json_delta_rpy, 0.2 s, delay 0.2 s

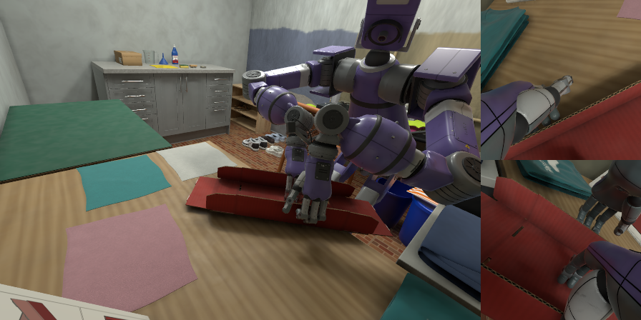R 453 56 20, -2 -3 -100, 67 75 -4, 78, tips 15 -7 125, 21 85 126, 4 88 125, -13 87 121. L 525 124 55, -13 -34 -93, -56 -75 35, 0, tips 65 -96 80, 23 -80 105, 5 -84 111, -13 -77 105. Base. Camera 934 393 406, -54 -70 -46, -81 57 8

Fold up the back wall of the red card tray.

{"right": {"grip": 0.85}, "left": {"position": {"x": -7.9, "y": -6.8, "z": 2.2}, "rotation": {"roll": -0.2, "pitch": 1.3, "yaw": -1.8}}}
